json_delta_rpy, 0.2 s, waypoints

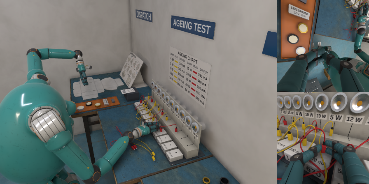R 648 -132 53, 98 17 -10, 18 -97 16, 6, tips 0 -10 144, 12 13 146, -12 13 146. L 359 395 230, -2 -51 -86, -3 -86 51, 0, tips 0 5 144, 12 -3 146, -12 -3 146. Base. Camera 36 -984 824, 44 78 -45, 86 -51 -3

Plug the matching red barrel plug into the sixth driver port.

{"right": {"position": {"x": -0.1, "y": -0.9, "z": -8.6}, "rotation": {"roll": 0.0, "pitch": 0.7, "yaw": -0.3}, "grip": 0.00, "thumb": {"thumb_x": 0.0, "thumb_y": 8.7, "thumb_z": -4.0}, "index": {"index_x": 0.0, "index_y": -8.6, "index_z": -3.4}, "middle": {"middle_x": 0.0, "middle_y": -8.7, "middle_z": -3.4}}, "left": {"position": {"x": 0.9, "y": -0.1, "z": 0.2}, "thumb": {"thumb_x": 0.0, "thumb_y": -1.3, "thumb_z": -0.1}, "index": {"index_x": 0.0, "index_y": 0.3, "index_z": -0.8}, "middle": {"middle_x": 0.0, "middle_y": 0.4, "middle_z": -0.5}}, "base": {"forward": 0.0, "left": 0.1, "turn_left": 0.0}}
